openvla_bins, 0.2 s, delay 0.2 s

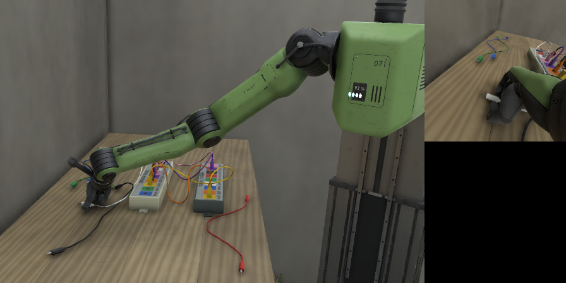R -367 193 1267, -43 86 28, 10 -26 96, 14, tips 17 26 107, 17 68 107, 7 43 75, -10 40 66. Base. Camera 543, 4 -96 -27

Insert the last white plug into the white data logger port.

128 128 128 128 128 128 37 128 128 128 128 128 128 128 128 128 128 128 128 128 128 128
